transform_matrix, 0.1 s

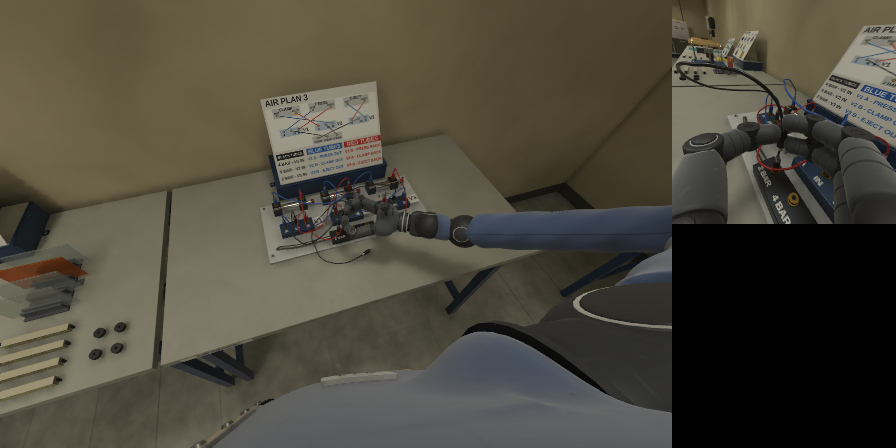R 651 -209 131, 56 81 -19, 83 -55 10, 2, tips 0 -15 160, 15 7 161, -15 11 161. Base. Head -16 53. Camera 125 -30 830, 57 -17 -80, -28 -96 0
matrix: 0.029 0.829 0.558 0.651 0.216 -0.550 0.807 -0.209 0.976 0.097 -0.195 0.131; gripper: 0.002; thumb: 0.000 -0.015 0.160; index: 0.015 0.007 0.161; middle: -0.015 0.011 0.161
base: 0.000 0.000 0.000
head: -0.287 0.929

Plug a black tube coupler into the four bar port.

matrix: 0.083 0.817 0.570 0.662 0.136 -0.576 0.806 -0.238 0.987 0.011 -0.159 0.107; gripper: 0.000; thumb: 0.000 0.000 0.150; index: 0.015 -0.005 0.153; middle: -0.015 -0.003 0.154
head: -0.286 0.929
